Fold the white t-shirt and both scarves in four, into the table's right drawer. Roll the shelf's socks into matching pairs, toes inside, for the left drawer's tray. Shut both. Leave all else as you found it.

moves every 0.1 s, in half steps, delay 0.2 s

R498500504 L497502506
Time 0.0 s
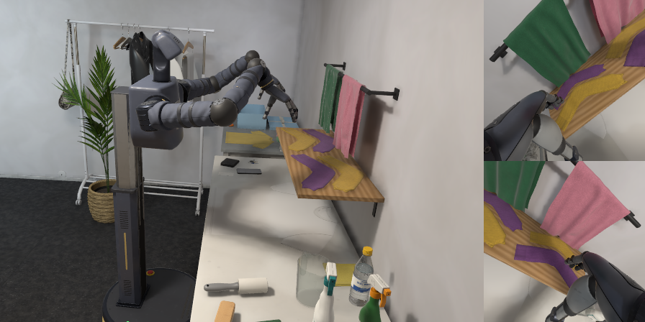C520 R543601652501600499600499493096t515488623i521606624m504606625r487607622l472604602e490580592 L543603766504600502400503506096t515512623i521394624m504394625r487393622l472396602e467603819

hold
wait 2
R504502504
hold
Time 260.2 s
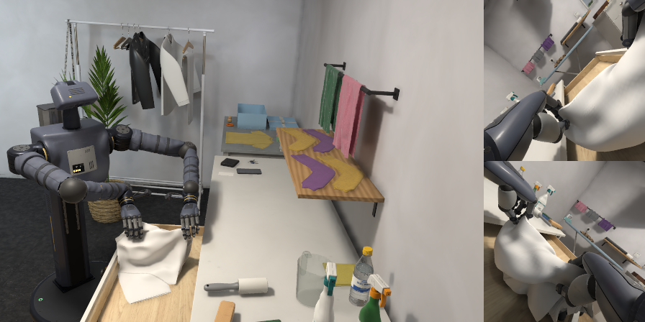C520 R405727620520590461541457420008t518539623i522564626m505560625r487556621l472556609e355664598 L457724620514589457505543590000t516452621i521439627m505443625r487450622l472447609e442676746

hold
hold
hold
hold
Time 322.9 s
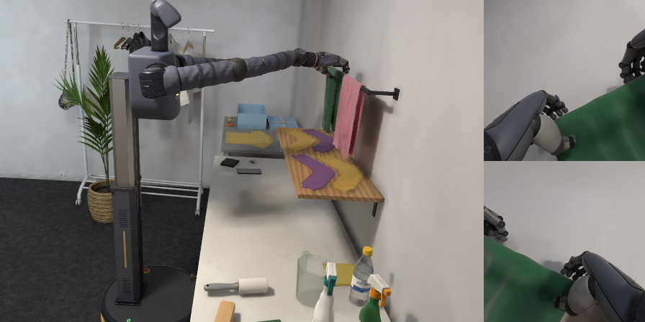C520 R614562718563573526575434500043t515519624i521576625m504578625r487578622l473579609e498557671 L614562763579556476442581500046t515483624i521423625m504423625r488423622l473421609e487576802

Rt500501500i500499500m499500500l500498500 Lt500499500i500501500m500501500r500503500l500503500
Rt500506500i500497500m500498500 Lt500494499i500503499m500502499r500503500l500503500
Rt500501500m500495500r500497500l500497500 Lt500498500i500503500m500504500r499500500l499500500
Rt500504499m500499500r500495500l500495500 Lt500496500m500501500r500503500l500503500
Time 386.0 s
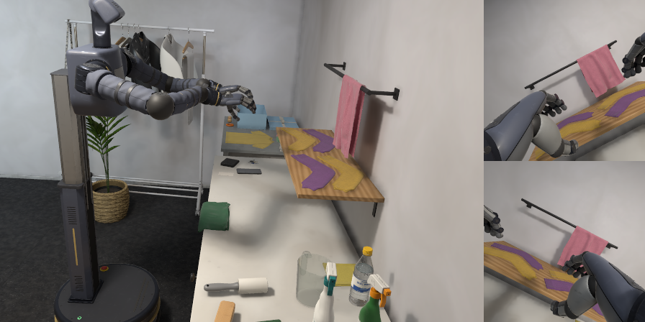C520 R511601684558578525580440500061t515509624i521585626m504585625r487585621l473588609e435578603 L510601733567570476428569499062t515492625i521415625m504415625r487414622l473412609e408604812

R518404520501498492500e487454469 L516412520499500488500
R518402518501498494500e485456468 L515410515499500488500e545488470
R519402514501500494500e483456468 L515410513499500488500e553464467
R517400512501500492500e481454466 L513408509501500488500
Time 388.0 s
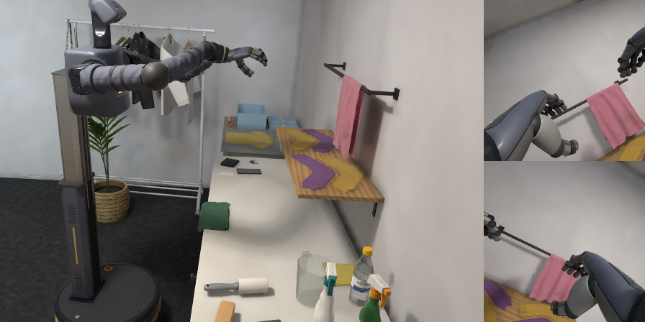C520 R517556666569570517572432491062t515509624i521585626m504586625r487585621l473588609e427556599 L522558714575556466442581507062t515492625i521415625m504415625r487414622l473412609e433588801

L502504504 B506500428
R502502504 B506500423
B506500419
L475494506 B506499418
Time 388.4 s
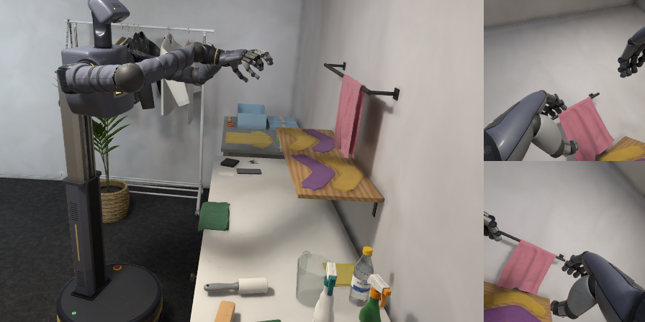C520 R513557630570571503569432476062t515509624i521585626m504586625r487585621l473588609e407556583 L527559675566557451444581519062t515492625i521415625m504415625r487414622l473412609e455588781

L465484511498502496500 B507499420
B506499422
R492496515 B505499426
L515508515 B505499431
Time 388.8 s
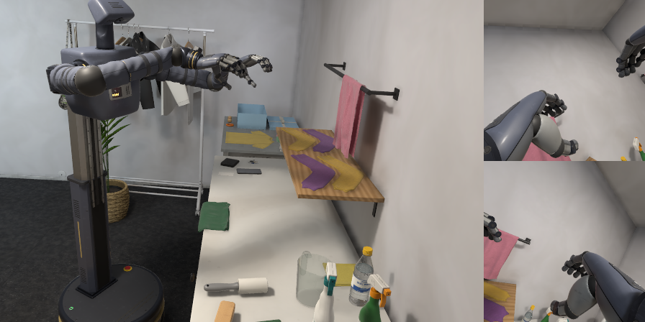C520 R490555591570570486560431460062t515509624i521585626m504586625r487585621l473588609e379555570 L515558632553556436452582532062t515492625i521415625m504415625r487414622l473412609e474588754

B506499438
R516510502 L520510504 B505499446
B504499454
B503499464
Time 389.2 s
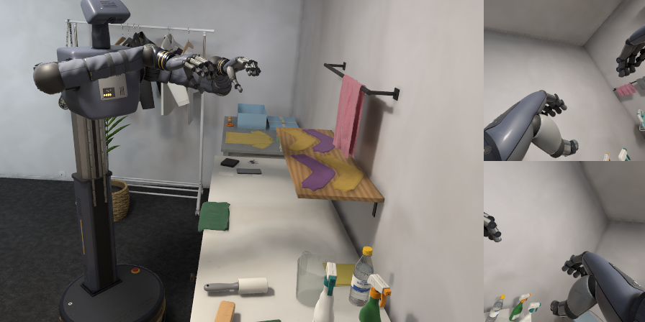C520 R472556565566571473552432449062t515509624i521585626m504586625r487585621l473588609e357555566 L504559601539556427459581541062t515492625i521415625m504415625r487414622l473412609e485588728

R493494511 L493496513498498500500 B502499475
B501499486
R483500486 L481496486 B502499495
B508499499
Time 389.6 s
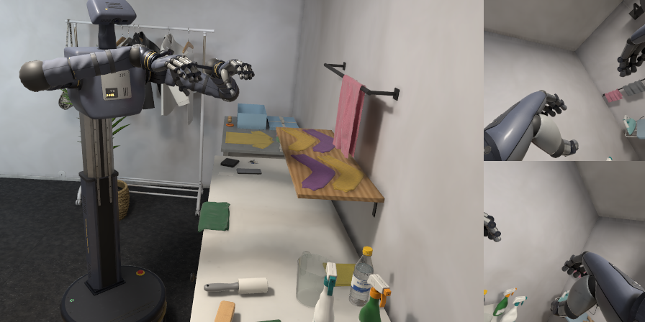C520 R465555560563571467549431446062t515509624i521585626m504586625r487585621l473588609e342556564 L500559592533555424461582542062t515492625i521415625m504415625r487414622l473412609e488588711

R482504482502500498500 B518499500
B529499502
B539500506
R523506510 B547500507
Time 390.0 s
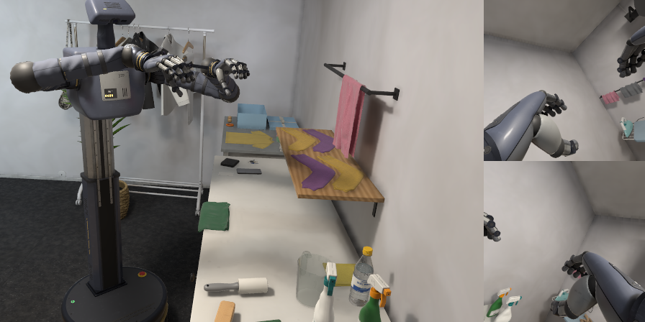C520 R462555549563570467546431444062t515509624i521585626m504586625r487585621l473588609e344557558 L497557581533556424463582544062t515492625i521415625m504415625r487414622l473412609e492588702

B553500506
B556500504
B558500504
B557500503
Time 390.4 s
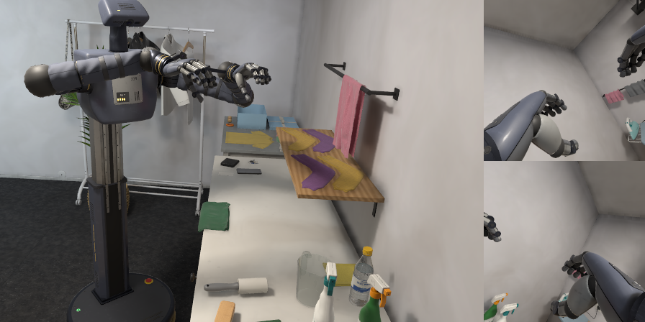C520 R481556534563571467548432445062t515509624i521585626m504586625r487585621l473588609e359557541 L517559567533556424462582543062t515492625i521415625m504415625r487414622l473412609e507588687

B554501504
B549501504
B543501502
B535501501
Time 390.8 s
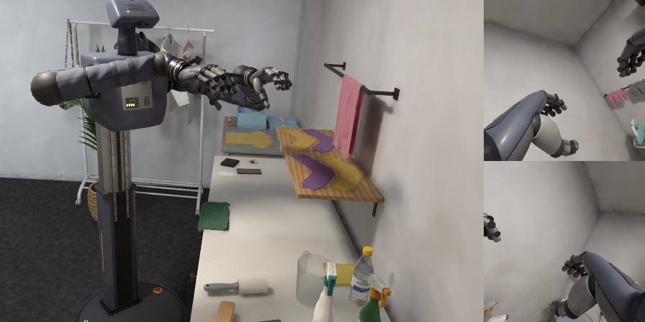C520 R496556516563570468548432445062t515509624i521585626m504586625r487585621l473588609e375556524 L531559548534556424462582544062t515492625i521415625m504415625r487414622l473412609e522588670

B525501501
B514501500
B504501500
B500501507
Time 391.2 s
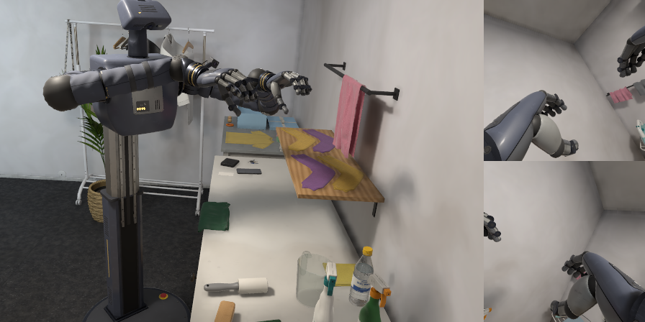C520 R505557507563571468548432445062t515509624i521585626m504586625r487585621l473588609e384556515 L540559540534556424462581543062t515492625i521415625m504415625r487414622l473412609e529588662

B500501518
B501501531
R510506503 L510506505 B502501541
R512506503 B504501550
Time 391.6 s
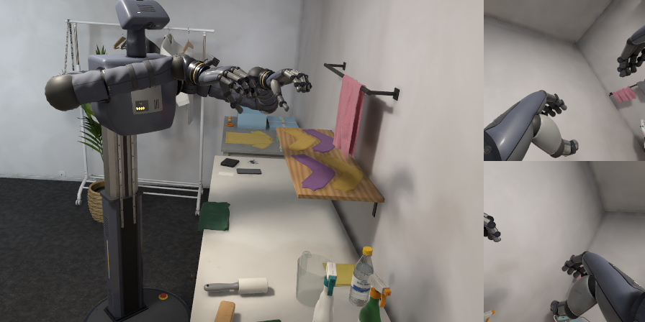C520 R510555514565570471550431448062t515509624i521585626m504586625r487585621l473588609e390556514 L543558548538556426460582541062t515492625i521415625m504415625r487414622l473412609e528588668

B506501558
B506501565
R495498510 L495498510 B506501570
B506501574
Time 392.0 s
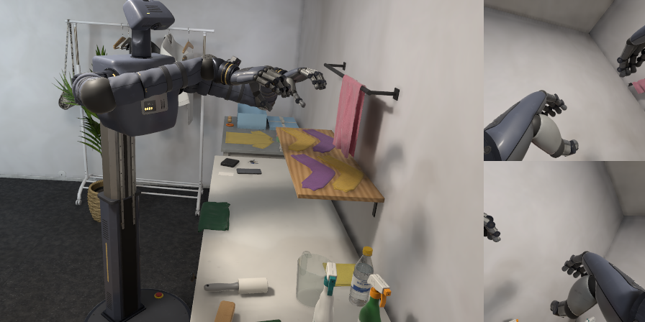C520 R534556534569570483559432457062t515509624i521585626m504586625r487585621l473588609e414557514 L561559574550556434453582534062t515492625i521415625m504415625r487414622l473412609e524588690

B507501577
B507501579
B506501579
B506501577
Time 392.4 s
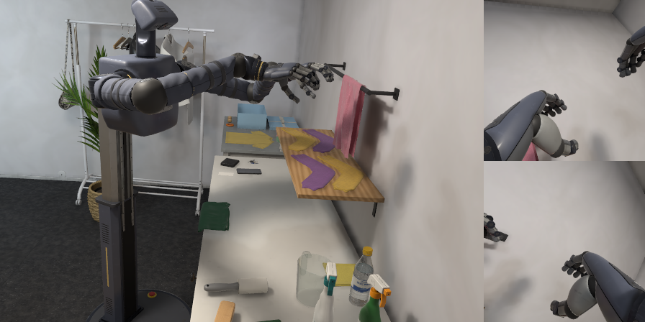C520 R558556567571570499567432472062t515509624i521585626m504586625r487585621l473588609e446556520 L574558612564556447447582522062t515492625i521415625m504415625r487414622l473412609e512588717

B506501574
B505501570
B504502564
B504502556
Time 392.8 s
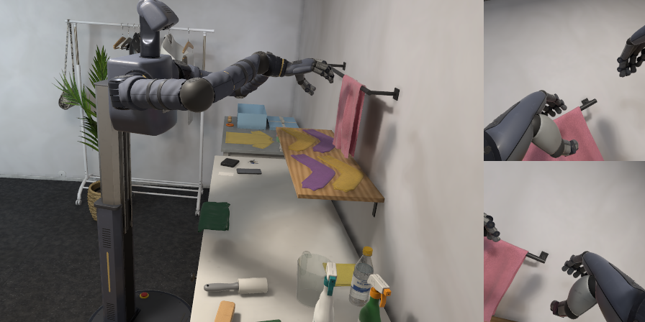C520 R570555605570570515572431488062t515509624i521585626m504586625r487585621l473588609e475557534 L577558652574555462444582509062t515492625i521415625m504415625r487414622l473412609e496588738

B504501546
R519510492 B504501536
L502500496 B503501527
B501501517
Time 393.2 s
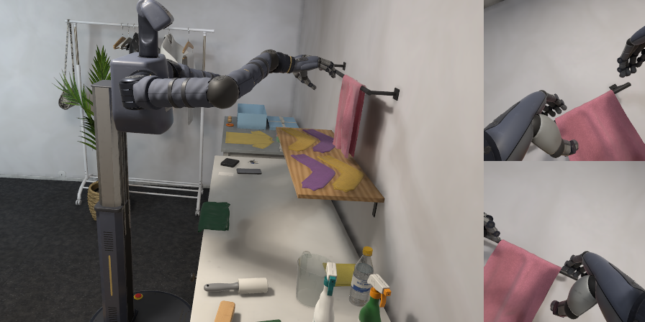C520 R579557629566571524573432498062t515509624i521585626m504586625r487585621l473588609e492557546 L579560677578556473442581501062t515492625i521415625m504415625r487414622l473412609e483588749

R482490496 L484490496 B499501508
hold
hold
R508506497
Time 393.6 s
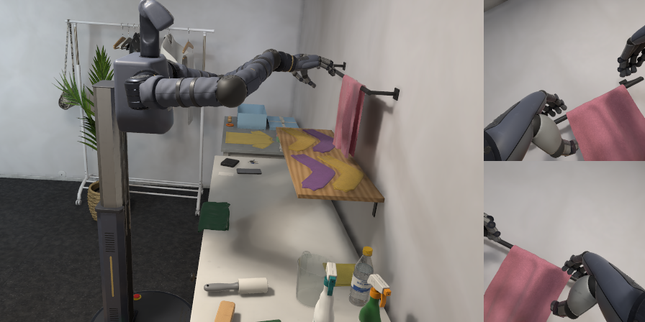C520 R577555634566570527573431500062t515509624i521585626m504586625r487585621l473588609e495557548 L575558682580556476443582499062t515492625i521415625m504415625r487414622l473412609e480588751

hold
hold
hold
hold
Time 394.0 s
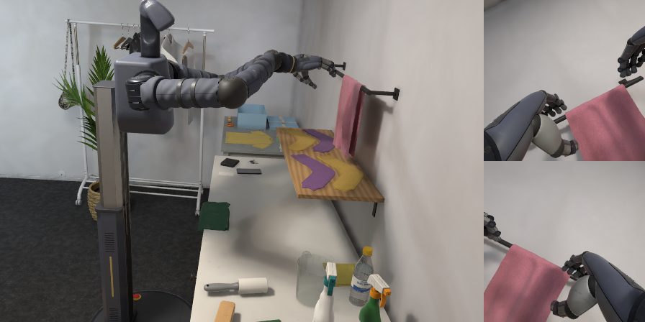C520 R579556634566571527573432500062t515509624i521585626m504586625r487585621l473588609e495558549 L577559682579556476442582499062t515492625i521415625m504415625r487414622l473412609e480588752

hold
hold
R530488497500500502500t500502500r500499500l500499500 L527490495t500499500i500501500r500501500l500501500 B500500500
R555472495t500501500r500498500l500497500 L549476491t501495500i500503500m500502500r500502500l500502500
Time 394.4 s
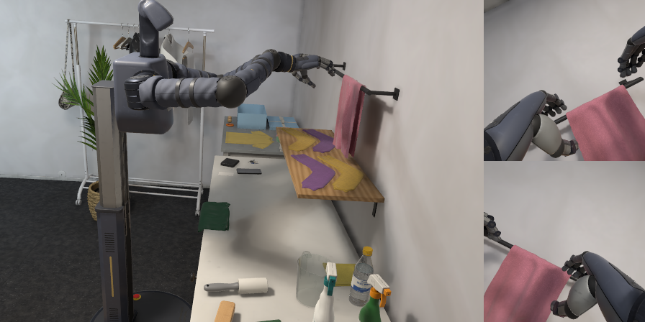C520 R578556634566570527573432500062t515509624i521585626m504586625r487585621l473588609e495557549 L576558682579556476442582499062t515492625i521415625m504415625r487414622l473412609e480588752

R565468494500500502500t500505500i500498500m500499500 L557474488500502500500t500498500i500502500
R561476492500500504500t500502500i500497500m500497500r500498500l499498500 L555478487t500496500i500502500r500502500l499502500
R555480493t500504500i500498500m500499500e507482529 L551482489498502500500t500501500
R549482495502500502500t500501500i500498500m500497500r500498500l500498500 L545486490t500496500i500503500m500501500r500502500l500502500
